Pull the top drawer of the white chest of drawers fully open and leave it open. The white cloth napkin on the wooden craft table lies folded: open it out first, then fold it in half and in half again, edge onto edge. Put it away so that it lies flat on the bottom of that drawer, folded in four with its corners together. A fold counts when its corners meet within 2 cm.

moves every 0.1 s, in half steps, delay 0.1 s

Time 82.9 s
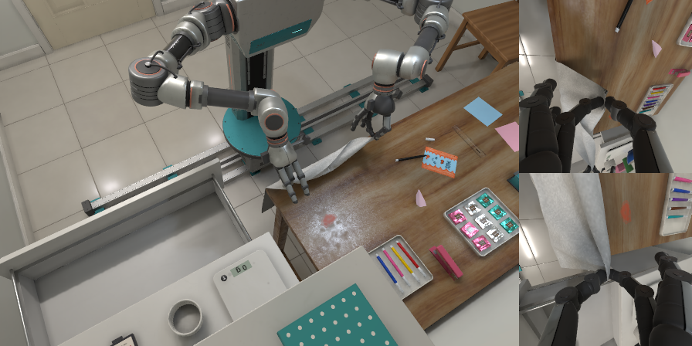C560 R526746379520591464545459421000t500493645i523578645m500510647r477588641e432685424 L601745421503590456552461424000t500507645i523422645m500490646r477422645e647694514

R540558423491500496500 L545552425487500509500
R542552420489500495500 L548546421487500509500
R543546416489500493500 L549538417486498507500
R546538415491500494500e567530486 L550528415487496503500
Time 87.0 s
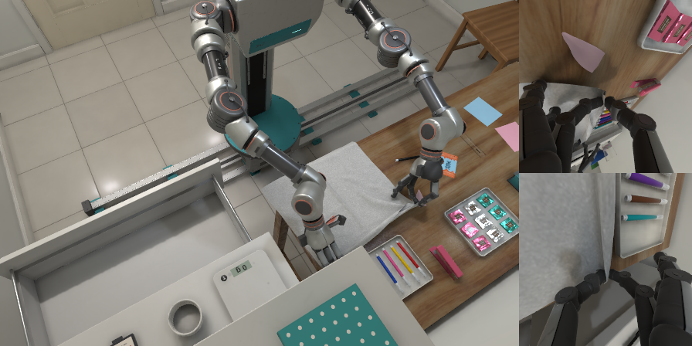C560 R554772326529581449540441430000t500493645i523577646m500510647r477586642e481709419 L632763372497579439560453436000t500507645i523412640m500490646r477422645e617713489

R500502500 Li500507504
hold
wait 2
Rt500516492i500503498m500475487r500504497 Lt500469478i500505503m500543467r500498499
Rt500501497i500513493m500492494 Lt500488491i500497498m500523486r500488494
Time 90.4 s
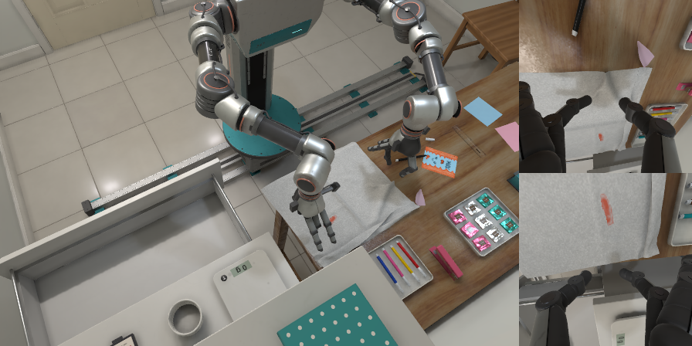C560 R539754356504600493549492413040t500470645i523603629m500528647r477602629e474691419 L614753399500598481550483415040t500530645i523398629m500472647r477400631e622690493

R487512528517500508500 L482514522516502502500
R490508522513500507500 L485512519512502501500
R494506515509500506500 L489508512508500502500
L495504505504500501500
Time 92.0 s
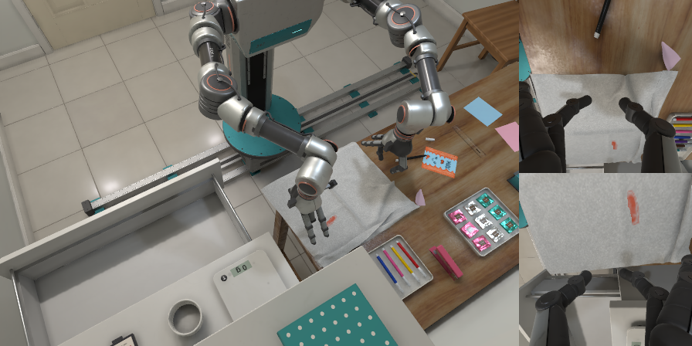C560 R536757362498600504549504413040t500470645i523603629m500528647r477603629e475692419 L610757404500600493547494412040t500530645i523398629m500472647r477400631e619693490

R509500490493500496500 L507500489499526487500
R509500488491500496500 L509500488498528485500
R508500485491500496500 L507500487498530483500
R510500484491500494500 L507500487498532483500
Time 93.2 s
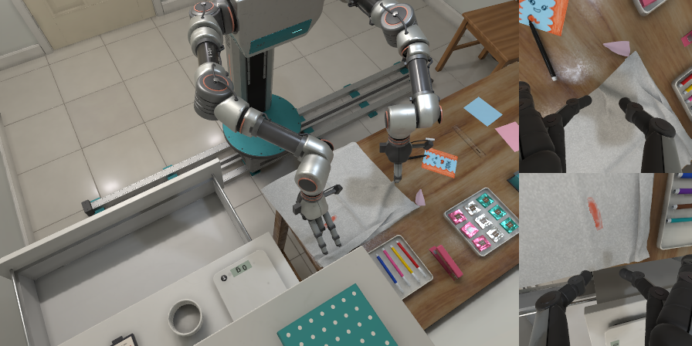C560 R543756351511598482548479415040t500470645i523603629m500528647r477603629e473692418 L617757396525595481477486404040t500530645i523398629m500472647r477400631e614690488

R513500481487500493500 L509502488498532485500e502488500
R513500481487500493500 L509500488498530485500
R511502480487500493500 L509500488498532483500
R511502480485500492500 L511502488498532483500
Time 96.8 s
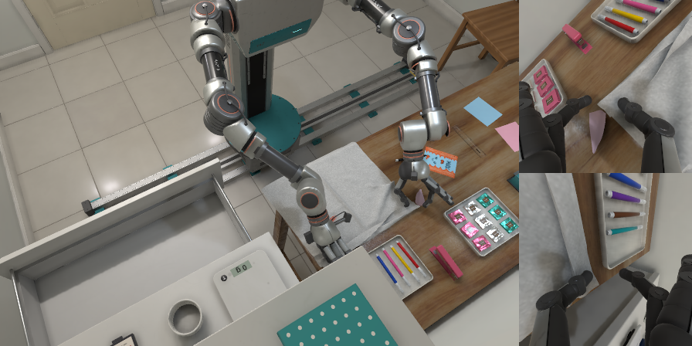C560 R560769325535570438534429439039t500472644i523603629m500528647r477603629e479711419 L633771375515568428412542521038t500527644i523398629m500472647r477400631e628708495

R507504487 L511508482499500498500t500504501
R508504485t500497501 L509508482499500498500
R508504485 L508508483498498500500t500505501
L507508489498498500500
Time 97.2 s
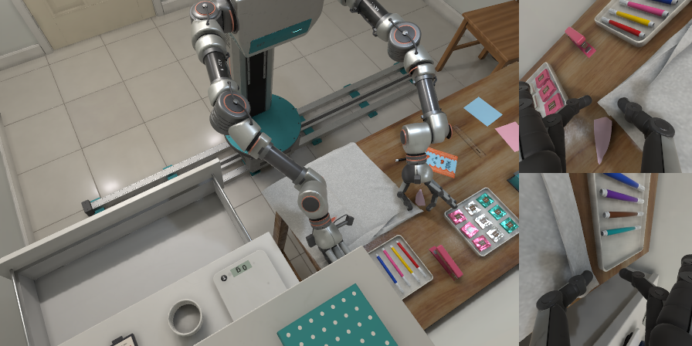C560 R561769323535570438534429439039t500472645i523603629m500528647r477603629e484713420 L635771371515567427412542521038t500528644i523398629m500472647r477400631e625712494

Rt500497501 L503508495t500505502
Rt500496501 Lt500505502
Lt500505502
R502502499e500492500 L501510496500500498500
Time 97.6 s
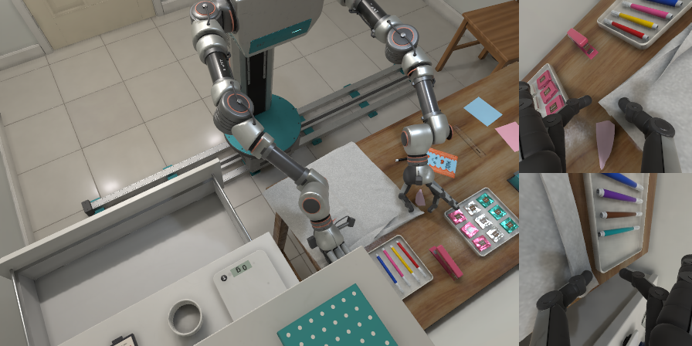C560 R562769322535570438534429439039t500471645i523603629m500528647r477603629e485713420 L636771370515566427412542520039t500529645i523398629m500472647r477400631e624713493

R500482500t500496500e493478494 Lt500506501
R500460508502500500500
R506454532510498502500t500500499
R512464561516498504500t500502500
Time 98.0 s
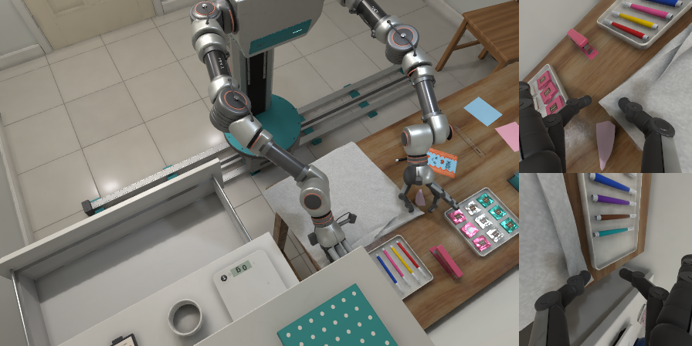C560 R562764324535571439535430438043t500468645i523603629m500528647r477602629e483709420 L636771370515566427412543520039t500529645i523398629m500472647r477400631e624713493

R520480579521498505500t500502500 L500510498
R523492590525498506500e484464498 Lt500507501
R526496595527498507500e494464501
R526500595527498507500e500470502
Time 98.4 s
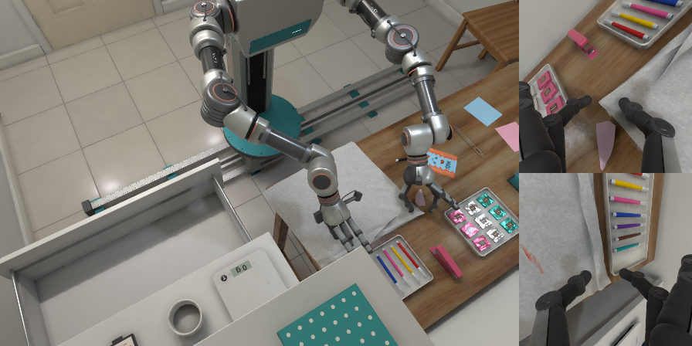C560 R566759342533581451538442428041t500470645i523603629m500528647r477602629e477700418 L636771370516566427412543520040t500529645i523398629m500472647r477400631e624713493

R526502595528496505500e500478502
R526500595528496505500e501482502 Lt500507502
R524502595527498507500e512482503
R526500595527498507500
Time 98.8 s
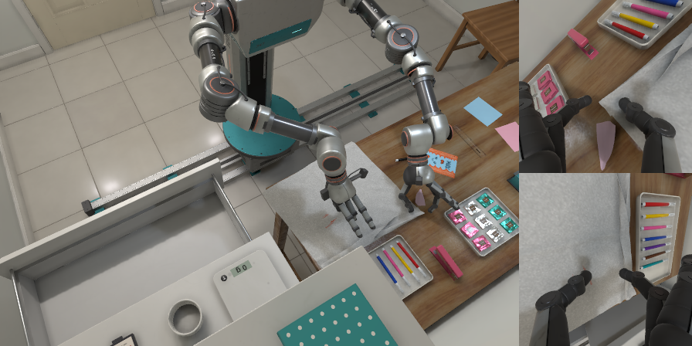C560 R571759363530590468542458420041t500470645i523603629m500528647r477602629e477695419 L636771370516566427412543520040t500529645i523398629m500472647r477400631e624713493

R528500595529496507500
R526504595529496507500
R526510593528498505500
R529516592528498505500
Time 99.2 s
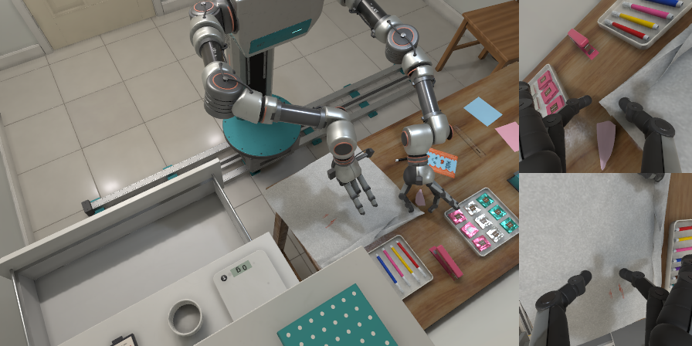C560 R576759385526596487545476414041t500470645i523603629m500528647r477603629e480692419 L636771370516566427412543520040t500529645i523398629m500472647r477400631e624713493

R528524585525496506500e532506506
R528530577521496505500e533506506
R527534566519496505500 Lt500507501
R523536555517496504500
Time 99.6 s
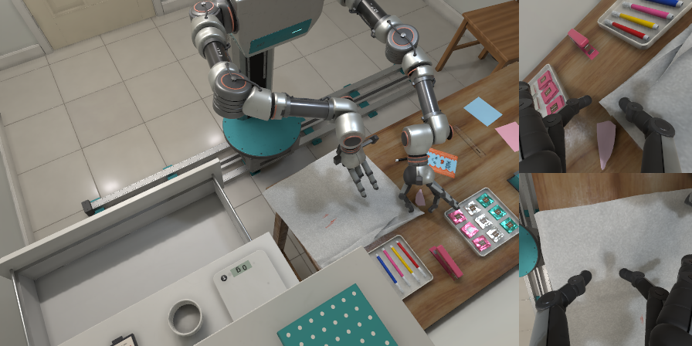C560 R581764404522597504548493412041t500470645i523603629m500528647r477602629e485694421 L636771370516566427412543520040t500529645i523398629m500472647r477400631e624713493

R520534546514496503500
R517530539512498503500
R515524532510498502500
R511518523508498502500
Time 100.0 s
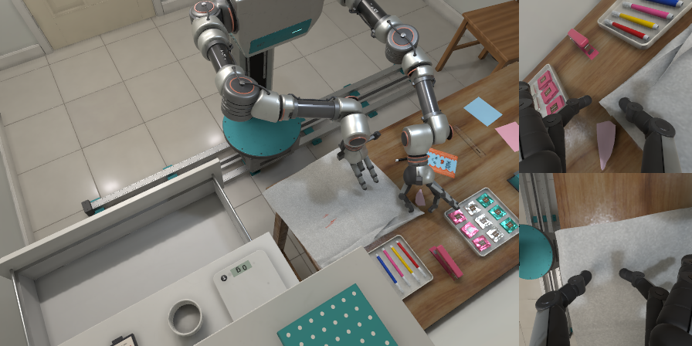C560 R585771414519597514550503413041t500470645i523603629m500528647r477603629e491698422 L636771370516566427412543520040t500529645i523398629m500472647r477400631e624713493

R507514512
R504512501
R500510498 Lt500508501
R500510498
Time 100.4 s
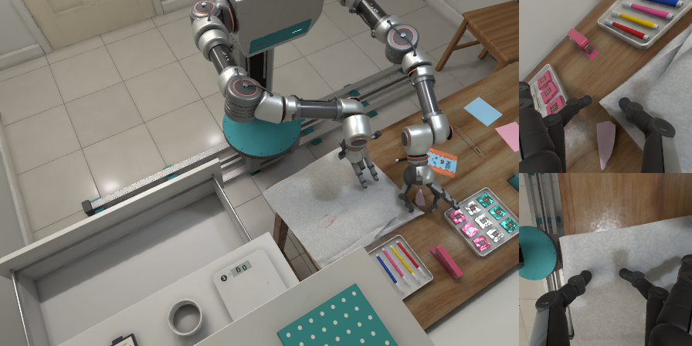C560 R586773417519597517550505414040t500470645i523603629m500528646r477603629e493701422 L636771370516566427412543520040t500529645i523398629m500472647r477400631e624713493

hold
hold
L502510490498500500500
L506510485496500499500
Rm500500501 L509510482497500497500
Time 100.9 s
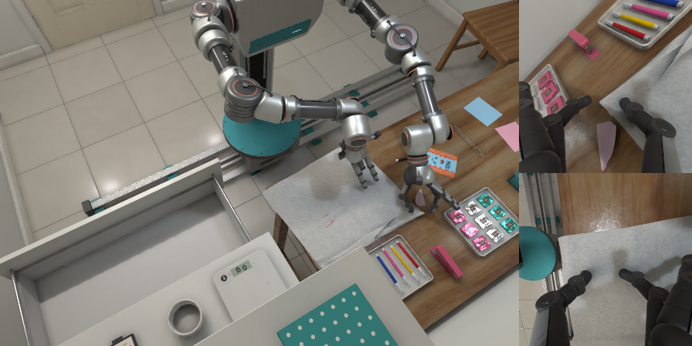C560 R587774417519597516550504414040t500470645i523603629m500528646r477603629e493701422 L636771370516565426412543519041t500530645i523398629m500472647r477400631e624714493

L511512482497500497500t500505501
L511512482495500497500r500497497
L513512481495500497500t500503501
L513512481495498497500
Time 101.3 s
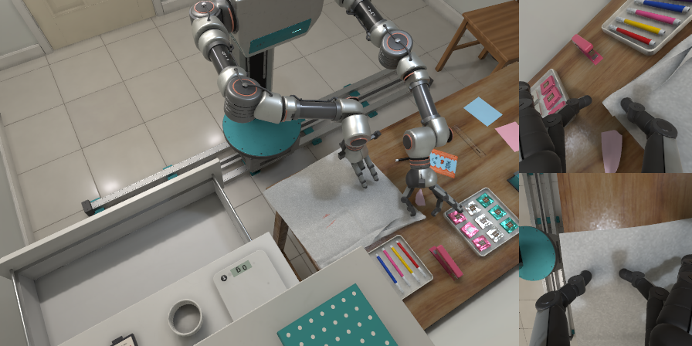C560 R586774417519597516550504414040t500470645i523603629m500528646r477603629e493701422 L638771366516563424412544518043t500532645i523398629m500472647r477400631e620718491

Rm500500502 L511508482t500502501
L509492488
L505472495499500498500t500501501
Rm500502501 L500456498t500499500
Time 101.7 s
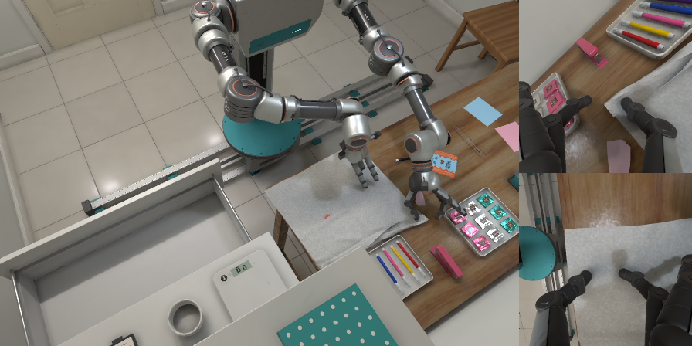C560 R587773416519597516550504414039t500470645i523603629m500527646r477603629e493701422 L640770363517561423413545517044t500533645i523398629m500472647r477400631e613722489

L502454500t500496500
L500472498t500496499
hold
Rm500502501
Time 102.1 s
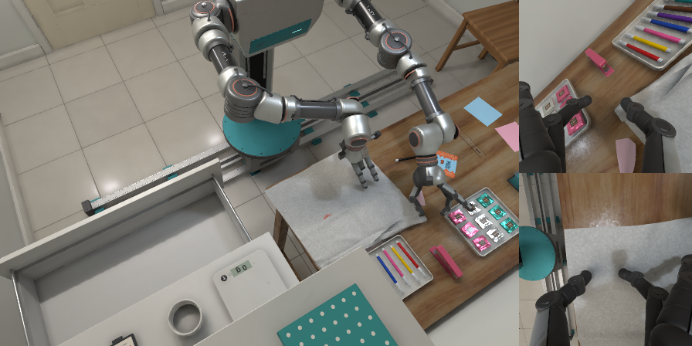C560 R587773417519597516550504414039t500470645i523603629m500527647r477603629e493701422 L640762363517560422413546516042t500531646i523398629m500472647r477400631e618715490

Rm500503502
R496506499
R489490493
R479474485501500502500m500503501
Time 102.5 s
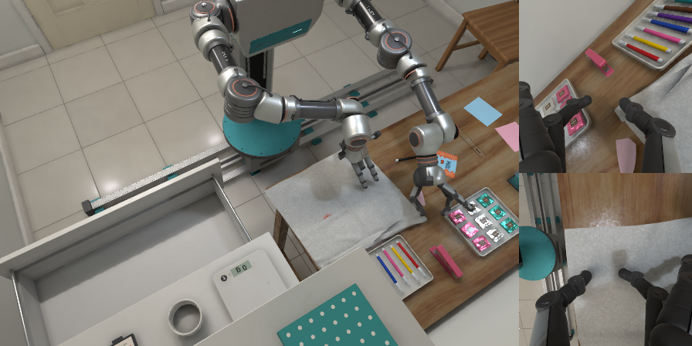C560 R586773417519597516550505414040t500470645i523603629m500528647r477602629e492701422 L640762363517560422413546517040t500530645i523398629m500472647r477400631e618715490

R463470466499500506500m500500499
R444480453496500507500m500499499e471478491
R435490445496500507500e461484490
R434496442496500509500e461490492
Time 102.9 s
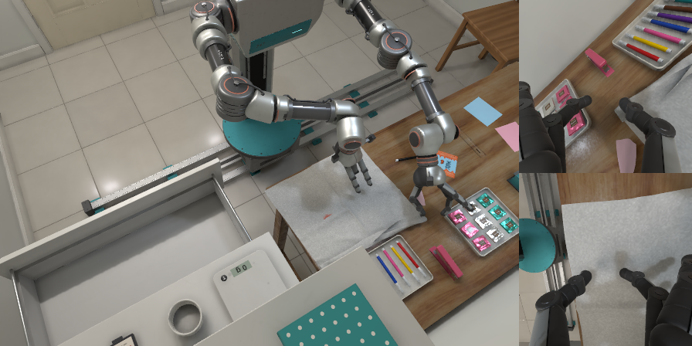C560 R577768408515598514550505414041t500470645i523603629m500529647r477603629e487697421 L640762363517560422413546517040t500530645i523398629m500472647r477400631e618715490

R441500446496500509500e468496494
R448504452496500507500e472500495
R456512460497500505500e481502495
R465516467
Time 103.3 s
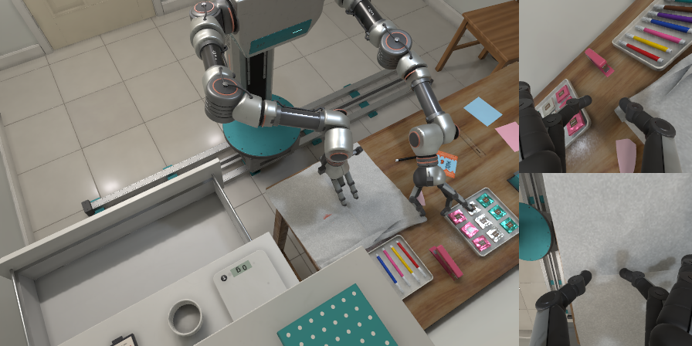C560 R564769397510599512550505413041t500470645i523603629m500529647r477603629e479696419 L640762363517560422413546517040t500530645i523398629m500472647r477400631e618715490

R473520475500500502500
R482522483
R491518494
R498512500 L496500501
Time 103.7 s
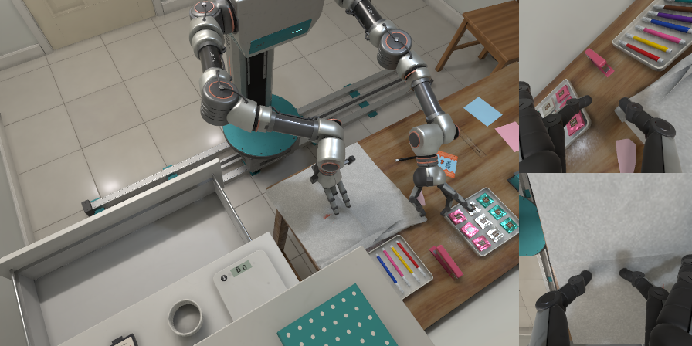C560 R559773392509599511550506413041t500470645i523603629m500529647r477603629e476698418 L640762363517560422413546517040t500530645i523398629m500472647r477400631e618715490

R500510500 L480502507
R500512500m500499500 L461506515502502500500
R500512502 L452510519504504501500
R499512504 L448512520504504501500
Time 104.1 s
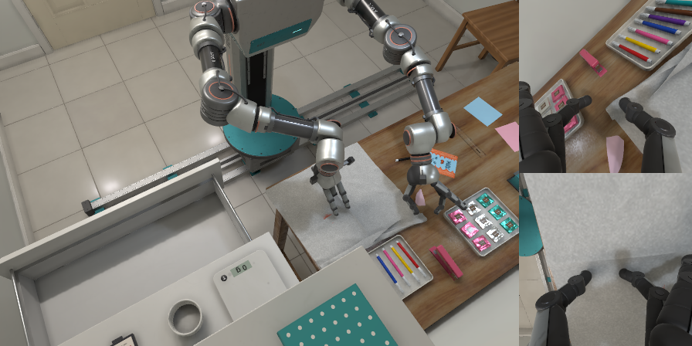C560 R559774392509599510550505413040t500470645i523603629m500528646r477603629e476699418 L634762365517561422413546517040t500530645i523398629m500472647r477400631e621712491

R492510515 L446512520504504501500
R485510529 L448510520506504501500
R481510536 L452510519e496464499
R481510536 L456508518504502501500
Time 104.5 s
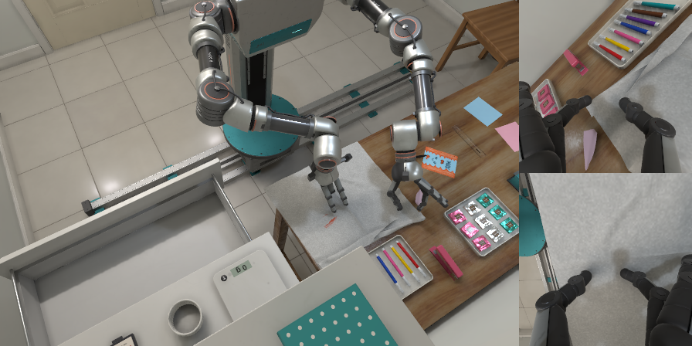C560 R557774395510599510550504413042t500470645i523603629m500530646r477603629e473698418 L623765370514563423413545521040t500530645i523398629m500472647r477400631e624704493

R481510534m500497501e480490499 L464506514504502501500
R485510529e482494500 L471506509504502501500
R489510518m500496501e490500500 L482506506
hold
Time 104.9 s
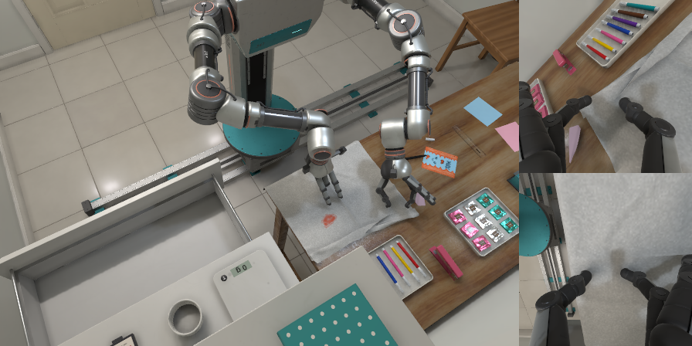C560 R554773401510599510550504413043t500470645i523603629m500530647r477603629e468696417 L615766373513564424413544523040t500530645i523398629m500472647r477400631e623699492

Rm500495501
Rm500494500
hold
Rm500494500 L500502498
L501512494
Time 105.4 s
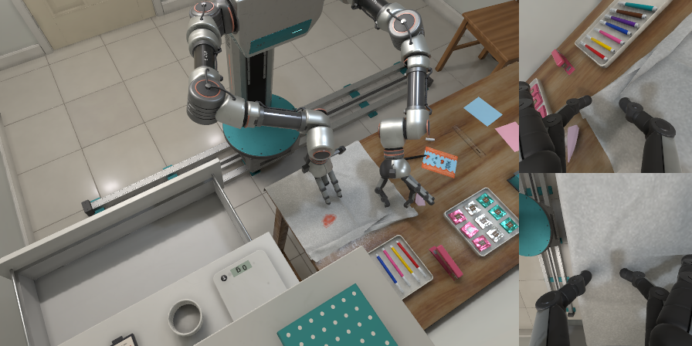C560 R554773401510599510550504413041t500470645i523603629m500529647r477603629e467696417 L615766373513564424413544523040t500530645i523398629m500472647r477400631e623698492

Rm500495500 L500522490
L501524488
L503518488
L506510485
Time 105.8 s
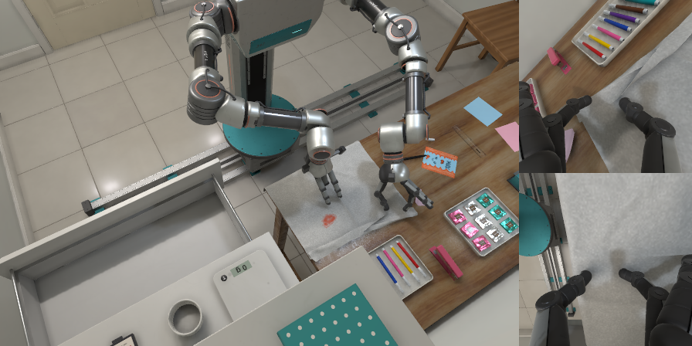C560 R554774401510599510550504413040t500470645i523603629m500528646r477603629e467696417 L615770371513564425413544523040t500530645i523398629m500472647r477400631e621702491

L509504482
L509502480
L510500478
Rm500497501 L511500480498500500500
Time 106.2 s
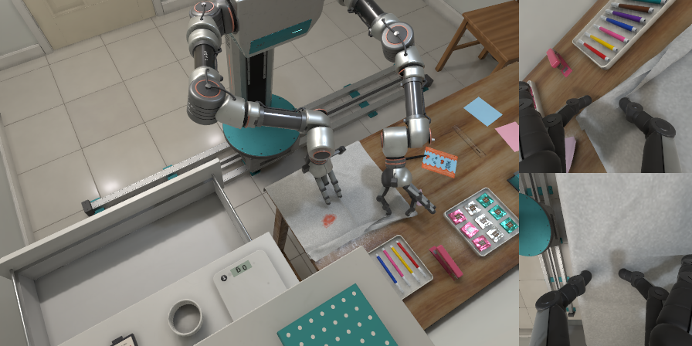C560 R554774401510599510550504413039t500470645i523603629m500527646r477603629e467696417 L617771367513565425413544523040t500530645i523398629m500472647r477400631e619708490

L511498480496500499500
L512494478496500499500
L514492479
Rm500498501 L513496481496500499500
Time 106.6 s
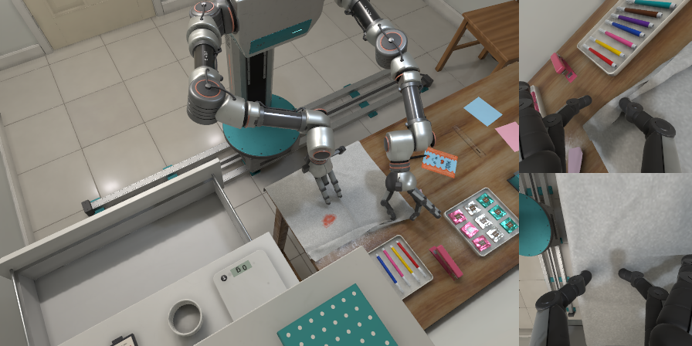C560 R554773401510599510550504413039t500470645i523603629m500527647r477603629e467696417 L620770363513563424413545523040t500530645i523398629m500472647r477400631e615714488

L514498479
L516500477494500499500
L517506482
Rm500499500 L513508491
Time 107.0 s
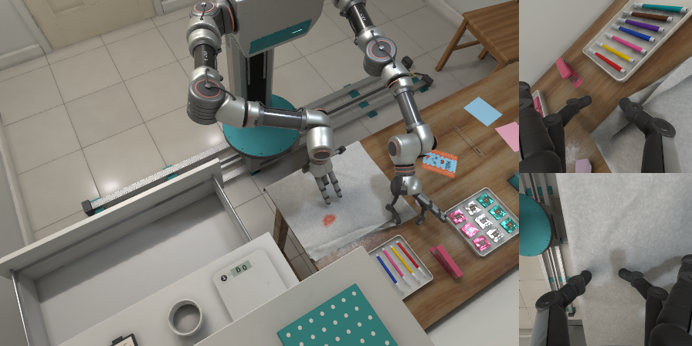C560 R554773401510599510550504413039t500470645i523603629m500527647r477603629e467696417 L623769358513561422414546522040t500530645i523398629m500472647r477400631e606720486

L505506497498500500500
R499512504
hold
Rm500499501
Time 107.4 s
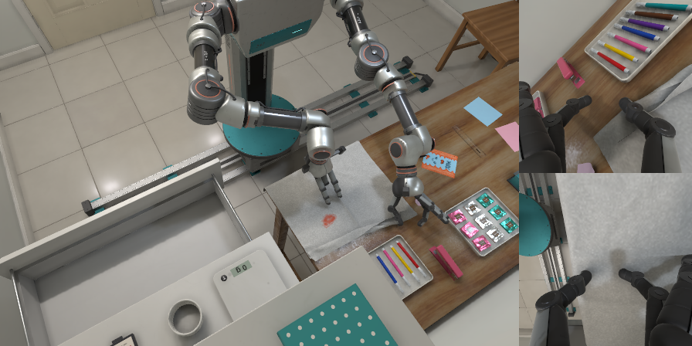C560 R554774401510599510550504413040t500470645i523603629m500527646r477603629e467696417 L624770358513560421414546521040t500530645i523398629m500472647r477400631e600724484

hold
R498502501 L500490502
R496484499 L501472513
R498468493m500500501 L502460523500498502500
R495460480500500502500m500501500 L498454534502490507500
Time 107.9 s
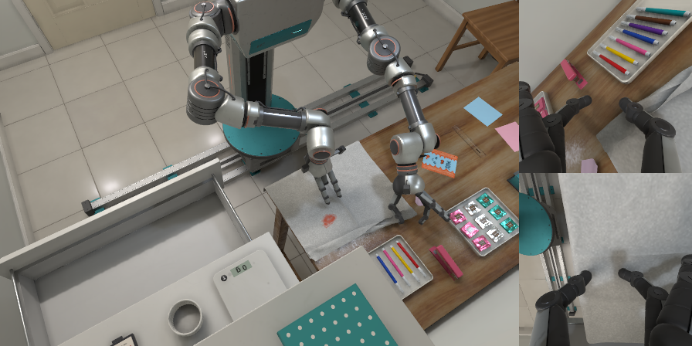C560 R553771401509599511550505413039t500470645i523603629m500527647r477603629e467696417 L624766359513560421414546520040t500530645i523398629m500472647r477400631e609719486

R486460466499500504500 L494454540505480514500
R482468456497500505500 L494468533504474516500
R481478452496500507500 L493486527504470517500
R480484448496500507500 L492494523505468520500
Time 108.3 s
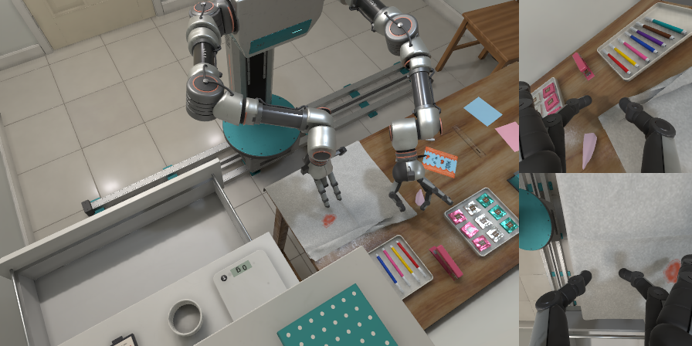C560 R550764393506599509550505413040t500470645i523603629m500528647r477603629e467692418 L623758367520562424408538507040t500530645i523398629m500472647r477400631e620701490

R480486446496500507500 L493494521505468520500
R480488448496500507500 L491494520505468520500
R478490447496500507500e518492502 L490496522505468520500
R476494447497500505500 L493494521503468519500
